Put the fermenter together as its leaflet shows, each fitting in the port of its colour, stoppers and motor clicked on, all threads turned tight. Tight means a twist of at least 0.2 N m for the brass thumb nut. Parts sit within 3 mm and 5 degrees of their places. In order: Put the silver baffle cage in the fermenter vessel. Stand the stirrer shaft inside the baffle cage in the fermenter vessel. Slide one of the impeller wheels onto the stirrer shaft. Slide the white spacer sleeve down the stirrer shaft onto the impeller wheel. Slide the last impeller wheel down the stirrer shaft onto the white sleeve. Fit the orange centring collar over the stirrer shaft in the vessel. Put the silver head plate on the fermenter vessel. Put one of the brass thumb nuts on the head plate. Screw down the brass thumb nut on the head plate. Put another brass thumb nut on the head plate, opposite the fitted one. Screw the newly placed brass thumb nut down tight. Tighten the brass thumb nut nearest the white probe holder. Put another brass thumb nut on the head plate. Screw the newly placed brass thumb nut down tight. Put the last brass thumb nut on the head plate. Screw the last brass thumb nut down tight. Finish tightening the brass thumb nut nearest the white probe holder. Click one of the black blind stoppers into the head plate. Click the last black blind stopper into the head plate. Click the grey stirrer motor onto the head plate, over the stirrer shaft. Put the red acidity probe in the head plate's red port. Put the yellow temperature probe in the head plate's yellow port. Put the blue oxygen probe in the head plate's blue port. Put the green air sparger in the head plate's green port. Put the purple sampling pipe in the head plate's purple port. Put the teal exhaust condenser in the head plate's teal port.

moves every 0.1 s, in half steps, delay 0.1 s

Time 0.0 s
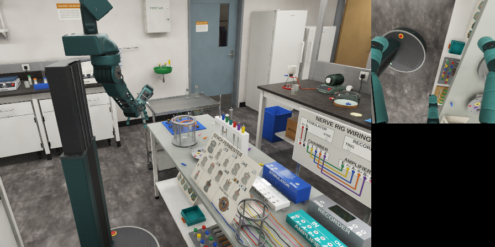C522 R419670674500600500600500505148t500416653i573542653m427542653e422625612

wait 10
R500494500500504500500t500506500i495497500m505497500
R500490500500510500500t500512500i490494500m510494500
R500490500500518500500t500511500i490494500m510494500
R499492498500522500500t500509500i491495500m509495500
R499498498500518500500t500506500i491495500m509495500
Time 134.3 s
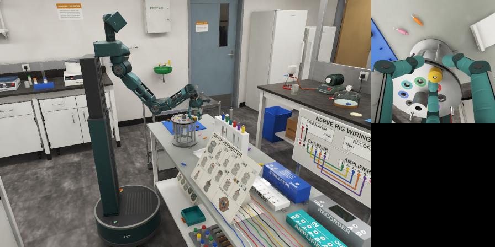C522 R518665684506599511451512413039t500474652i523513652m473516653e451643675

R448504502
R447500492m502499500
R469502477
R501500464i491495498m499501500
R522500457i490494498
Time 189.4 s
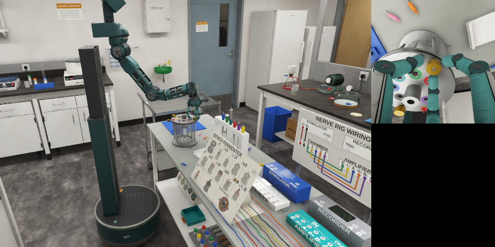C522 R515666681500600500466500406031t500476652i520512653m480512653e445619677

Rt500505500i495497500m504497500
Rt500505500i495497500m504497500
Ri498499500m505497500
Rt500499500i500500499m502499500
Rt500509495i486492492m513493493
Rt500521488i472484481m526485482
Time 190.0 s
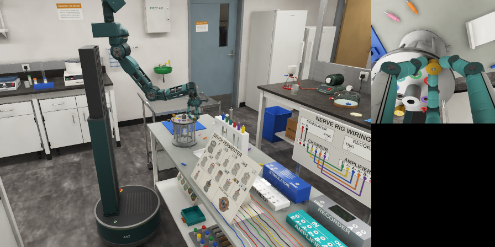C522 R515666681500600500466500406021t500481652i517510653m484509653e445619677

Rt500525486i468481477m530483477
Rm529483478
hold
R500498500500504500500
R500498500500516500500
R498498501500530500500
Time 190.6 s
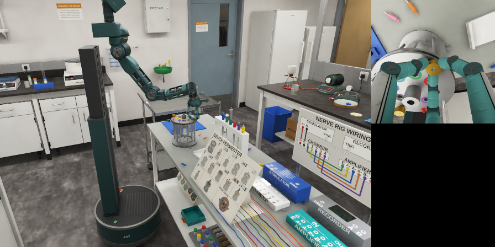C522 R515666681500600500463500407018t500483651i515509652m485509652e444620677

R498498501500536500500m531482477
R498498501500538500500t500526484i466480473m534480472
R498498501499538498500t500529481i463478468m537479467
R498498501499536498500t500531479i461478465m539478464
R498498501500536500500
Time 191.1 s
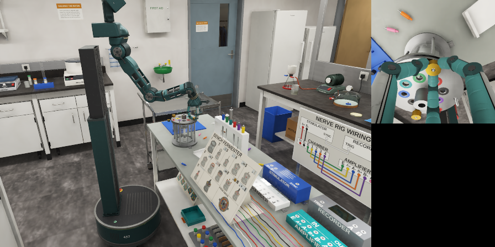C522 R515666681500600500436500423018t500483651i515508652m485509652e440623679

R498498501502538499500t500530480
R496498502502538499500
R496498502500538500500
R496498502500538500500
R497498504500538500500
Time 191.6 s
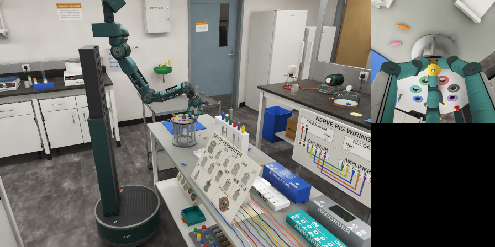C522 R515666681500600500414500449017t500484651i514508652m485509652e436625681

R497498504500538500500
R497498504500538500500
R497498504500538500500
R497498504499534498500
R497498504499520498500
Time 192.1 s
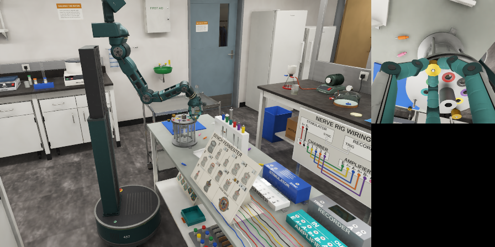C522 R515666681500600501402500479017t500484651i514508652m485509652e434626683

hold
hold
R498500501500500500500
Ri462479467
hold
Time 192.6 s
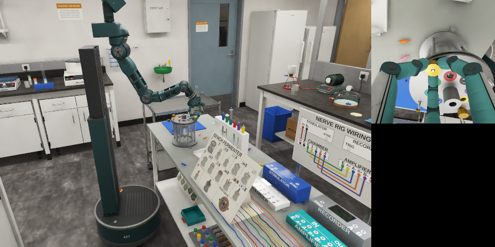C522 R515666681501600500401501483017t500484651i514508651m484509652e434626683

hold
Rt500523487i469483477m532482475
R499498503t500508496i488494494m513493494
R497498504501504502500t500499500i500500501m500500501
R497498504t500499500i501500500m499500500
Rt500499499i501501499m499501499
